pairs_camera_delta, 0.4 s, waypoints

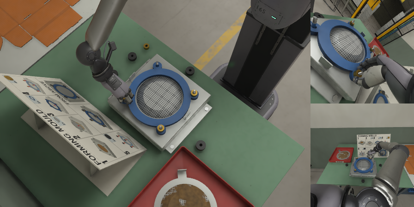R -103 -24 1007, 3 39 92, 75 60 -28, 18, tips 13 23 104, 20 54 105, 6 54 105, -9 36 47. Base. Camera 991, -3 -39 -92

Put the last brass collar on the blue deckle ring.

position x=+0 y=-10 z=-23 rotation rx=+0.0 ry=-0.3 rz=-0.7 grip=+28 thumb thumb_x=+0 thumb_y=-14 thumb_z=+0 index index_x=+0 index_y=+16 index_z=+0 middle middle_x=+0 middle_y=+17 middle_z=+0 ring ring_x=+0 ring_y=-1 ring_z=+4 | base forward=+0 left=+0 turn_left=+0.0
